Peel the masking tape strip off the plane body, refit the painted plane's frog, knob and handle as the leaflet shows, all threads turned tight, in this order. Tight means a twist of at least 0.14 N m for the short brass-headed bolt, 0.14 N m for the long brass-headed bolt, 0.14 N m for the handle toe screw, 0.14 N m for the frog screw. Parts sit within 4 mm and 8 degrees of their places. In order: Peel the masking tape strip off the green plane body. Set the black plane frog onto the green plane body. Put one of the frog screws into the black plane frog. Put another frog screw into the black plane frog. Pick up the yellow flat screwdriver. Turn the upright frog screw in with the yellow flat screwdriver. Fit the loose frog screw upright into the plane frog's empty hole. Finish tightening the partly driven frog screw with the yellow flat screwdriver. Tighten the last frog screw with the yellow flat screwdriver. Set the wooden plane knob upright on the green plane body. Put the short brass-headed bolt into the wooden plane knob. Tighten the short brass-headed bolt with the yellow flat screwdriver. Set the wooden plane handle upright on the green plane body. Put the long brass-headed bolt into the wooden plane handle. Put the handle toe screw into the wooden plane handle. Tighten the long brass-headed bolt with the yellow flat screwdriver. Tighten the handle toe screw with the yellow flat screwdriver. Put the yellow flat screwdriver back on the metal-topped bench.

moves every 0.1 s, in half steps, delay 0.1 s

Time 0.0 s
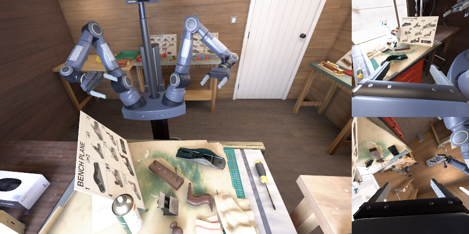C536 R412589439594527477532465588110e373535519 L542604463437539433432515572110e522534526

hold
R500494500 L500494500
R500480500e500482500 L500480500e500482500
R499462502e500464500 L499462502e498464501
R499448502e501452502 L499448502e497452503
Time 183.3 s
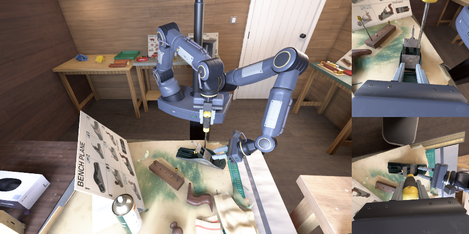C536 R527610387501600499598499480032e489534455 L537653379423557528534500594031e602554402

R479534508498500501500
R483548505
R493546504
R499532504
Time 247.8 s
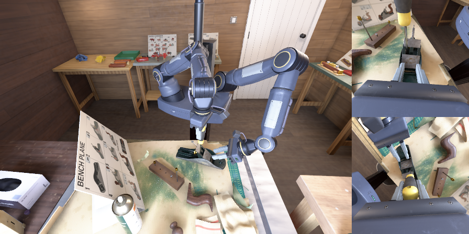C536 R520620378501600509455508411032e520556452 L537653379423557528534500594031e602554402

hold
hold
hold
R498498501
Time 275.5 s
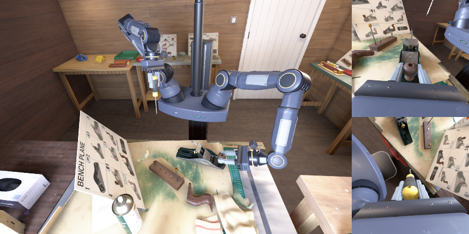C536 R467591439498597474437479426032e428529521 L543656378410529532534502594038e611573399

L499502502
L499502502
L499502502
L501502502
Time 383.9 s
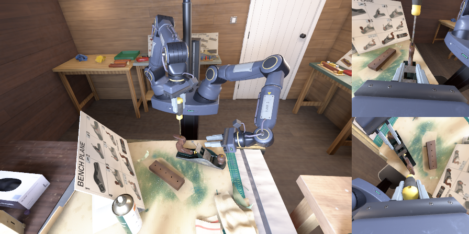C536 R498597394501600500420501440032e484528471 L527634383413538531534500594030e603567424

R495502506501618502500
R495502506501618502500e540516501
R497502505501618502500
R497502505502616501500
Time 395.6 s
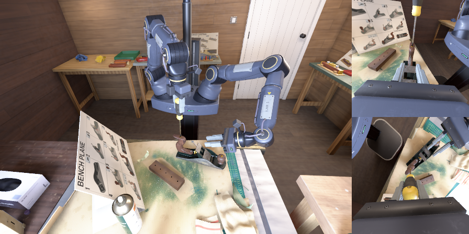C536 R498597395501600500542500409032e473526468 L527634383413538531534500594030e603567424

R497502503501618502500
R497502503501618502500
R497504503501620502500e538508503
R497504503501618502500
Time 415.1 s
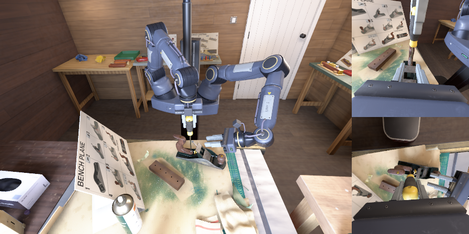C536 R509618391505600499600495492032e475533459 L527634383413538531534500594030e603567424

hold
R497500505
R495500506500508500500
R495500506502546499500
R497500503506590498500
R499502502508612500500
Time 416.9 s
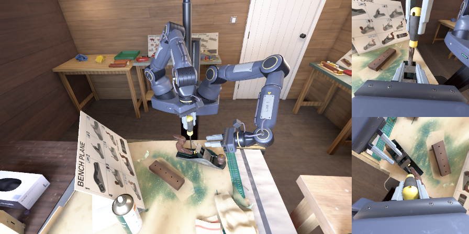C536 R509618391506600498410504456031e495536467 L527634383413538531534500594030e603567424

R499502504506616500500
R499502502506618498500e536524502
R497502503508618498500
R497502503506616498500
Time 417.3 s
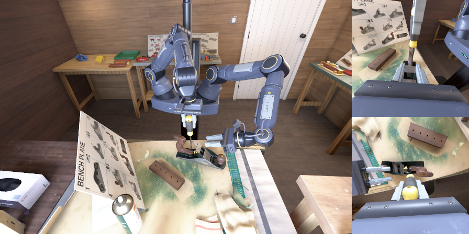C536 R509618391506600497407506536031e502539469 L527634383413538531534500594030e603567424

R497502503506616500500e534526500
R497502503506616500500
R497502503508618498500
R497502503506616498500e529530498
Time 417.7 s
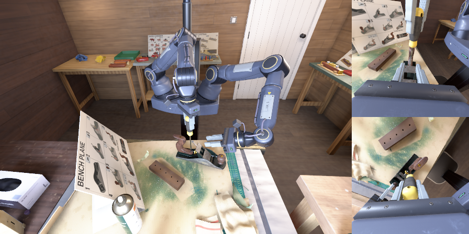C536 R509618391505600497465504593031e508544470 L527634383413538531534500594030e603567424

R499502504506616498500
R499502504506614500500
R497502505506610498500e524528495
R497502503504570499500
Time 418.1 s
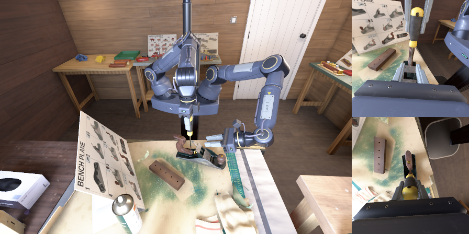C536 R509618391505600497545500589031e513548470 L527634383413538531534500594030e603567424

hold
hold
R497502503501500502500
hold
hold
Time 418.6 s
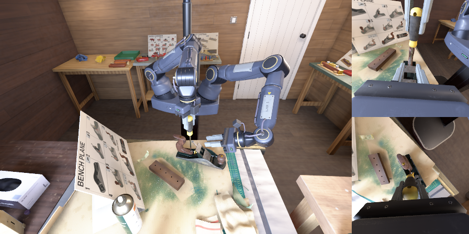C536 R509618391505600498571498571031e515551470 L527634383413538531534500594030e603567424

R497498503
R497494503501492502500
R499494502499452502500
R499496504496410501500
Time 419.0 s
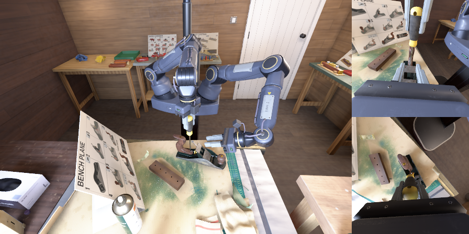C536 R508617391504600498567499574032e515551470 L527634383413538531534500594030e603567424

R499498504494388502500e480480497
R499496502494384502500
R501498502494382502500
R499498502494384502500e474478495
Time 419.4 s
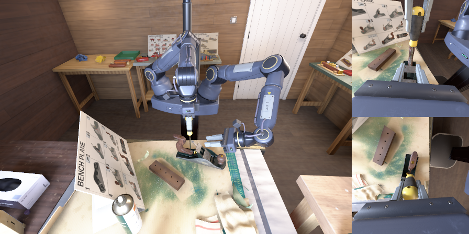C536 R509617391504600498495502600032e511546470 L527634383413538531534500594030e603567424

R499498502494386502500
R499496502494384502500
R499496502494384502500e471482492
R499498502494384502500
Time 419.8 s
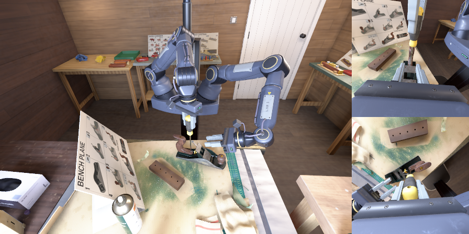C536 R509617391505600498423505564032e505541469 L527634383413538531534500594030e603567424

R499500504494384502500
R499498502494382502500e470486490
R499498504494384502500
R499498502494382502500
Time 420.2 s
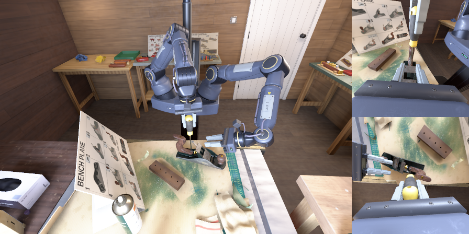C536 R509617391506600498401505486032e499537468 L527634383413538531534500594030e603567424

R499498502494384502500e467490489
R497496503494384502500
R499498504494384502500
R499498502492384502500e470494490
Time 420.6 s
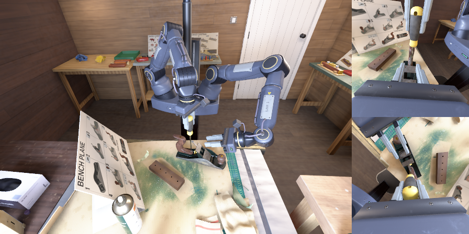C536 R509617391506600499444502417032e492535466 L527634383413538531534500594030e603567424

R497498503492384502500
R497496505494384502500
R497498503494386502500
R499498502494384502500e473500487
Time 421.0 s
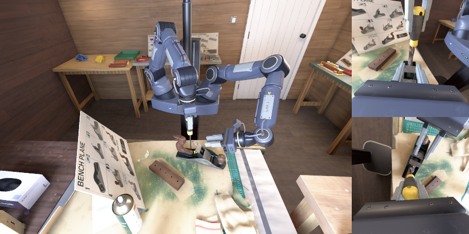C536 R508617391505600499523498403032e485533464 L527634383413538531534500594030e603567424

R499498502494384502500
R499498502494384502500
R497498503494384502500
R499498502494392502500e474504489
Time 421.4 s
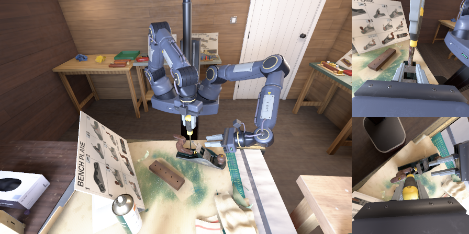C536 R508617391504600499588496452032e479533461 L527634383413538531534500594030e603567424

R499502502496432501500
R499506502498480501500
R499504504501540498500
R499502504503588497500
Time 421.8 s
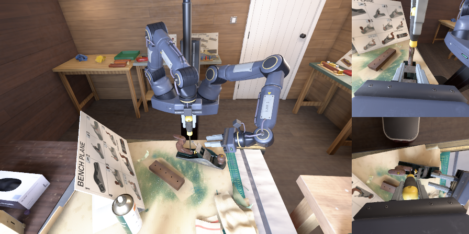C536 R508618391504600499599496486031e475533460 L527634383413538531534500594030e603567424

R501502504506612498500e536502508
R501502502506616498500
R499502502506618498500
R499502502506620498500e536506510
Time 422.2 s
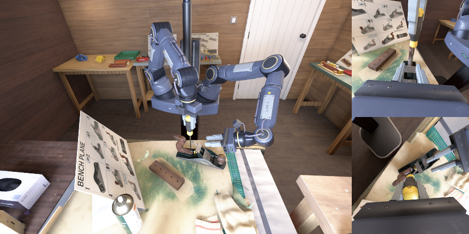C536 R509618391505600499570496428031e480533462 L527634383413538531534500594030e603567424

R499502502506618498500
R499502502506618498500
R497502503506618498500e538510510
R497502503506618498500
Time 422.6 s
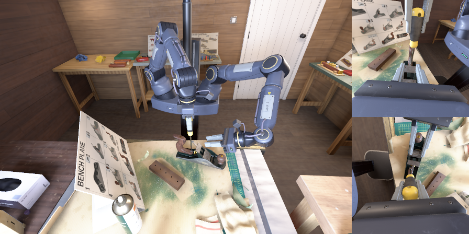C536 R509618391506600499482500402031e486534464 L527634383413538531534500594030e603567424

R499502502506616500500
R499502502506618500500
R497502503508618500500e542518506
R497502503508620500500
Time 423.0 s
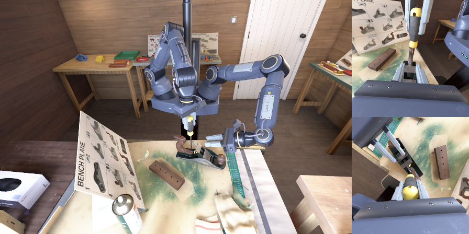C536 R509618391506600498416504446031e493535466 L527634383413538531534500594030e603567424

R497502503508620500500
R497502505506618500500e539522505
R497502505506618500500
R497502503506618500500
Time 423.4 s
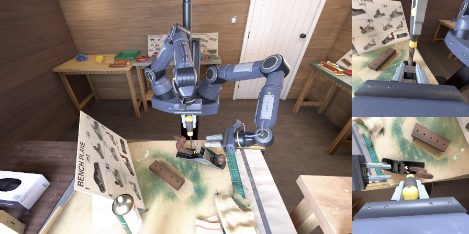C536 R509618391506600497404507527031e501538468 L527634383413538531534500594030e603567424

R497502503508616500500e535528500
R497502503508618498500
R497502505506618498500
R499500502506618498500e529528500
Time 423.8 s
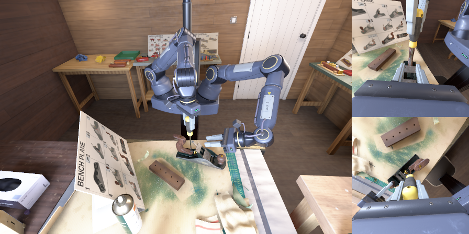C536 R509618391505600498455504589031e507543469 L527634383413538531534500594030e603567424

R497500503506616498500
R499500502506614498500
R497500503506616498500e526530496
R497500503506610498500
